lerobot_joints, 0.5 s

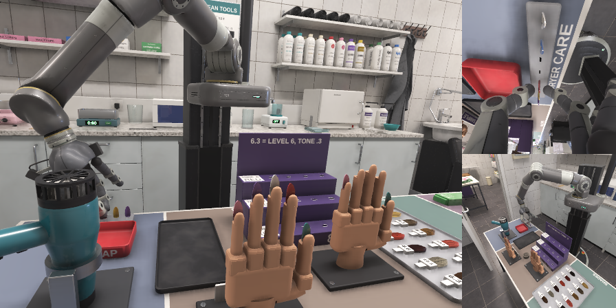R joints 43 70 -35 87 34 77 67, 317 -441 51, 10 39 -91, -98 22 -2, 15, tips 0 -20 176, 30 125 157, 0 18 178, -30 122 159. Torso joints 896. Camera 998 -436 342, -86 45 -22, 45 89 5
{"j1.pos": 42.9, "j2.pos": 70.1, "j3.pos": -35.1, "j4.pos": 86.8, "j5.pos": 33.7, "j6.pos": 77.1, "j7.pos": 67.3, "grip.pos": 10, "thumb_x.pos": 0.0, "thumb_y.pos": -20.5, "thumb_z.pos": 175.9, "index_x.pos": 30.3, "index_y.pos": 124.7, "index_z.pos": 157.0, "middle_x.pos": 0.0, "middle_y.pos": 18.2, "middle_z.pos": 178.4, "ring_x.pos": -30.3, "ring_y.pos": 122.4, "ring_z.pos": 159.1, "t1.pos": 896.4}

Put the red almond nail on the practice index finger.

{"j1.pos": 42.9, "j2.pos": 70.0, "j3.pos": -35.1, "j4.pos": 86.9, "j5.pos": 33.8, "j6.pos": 77.1, "j7.pos": 67.3, "grip.pos": 0, "thumb_x.pos": 0.0, "thumb_y.pos": -12.4, "thumb_z.pos": 176.0, "index_x.pos": 30.3, "index_y.pos": 125.1, "index_z.pos": 156.3, "middle_x.pos": 0.0, "middle_y.pos": 8.3, "middle_z.pos": 178.5, "ring_x.pos": -30.3, "ring_y.pos": 124.4, "ring_z.pos": 157.1, "t1.pos": 896.3}
